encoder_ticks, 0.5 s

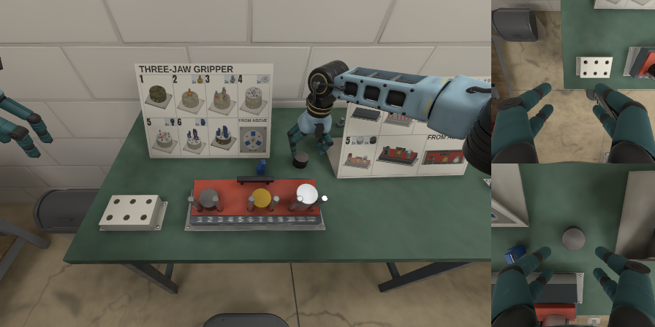R joints 100 29 -113 70 -75 76 -53, 576 -185 96, 0 0 -100, 1 -100 0, 62, tips 19 -39 131, 19 39 131, -19 39 131, -19 -39 131. L joints 110 81 -83 103 -80 115 -65, 399 414 289, 0 0 -100, 0 -100 0, 61, tips 19 39 131, 19 -39 131, -19 -39 131, -19 39 131. Torso joints 739. Base. Head 0 50. Camera 131 2 554, 64 0 -77, 0 -100 0
3191,2375,761,2842,1197,2918,1441,62,19,-39,131,19,39,131,-19,39,131,-19,-39,131,3302,2967,1108,3220,1139,3361,1306,61,19,39,131,19,-39,131,-19,-39,131,-19,39,131,739,0,0,2048,2048,2616

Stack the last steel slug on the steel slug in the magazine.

3191,2375,761,2842,1197,2918,1441,61,19,-39,131,19,39,131,-19,39,131,-19,-39,131,3310,2967,1098,3217,1138,3360,1301,61,19,39,131,19,-39,132,-19,-39,131,-19,38,131,739,0,0,2048,2047,2616
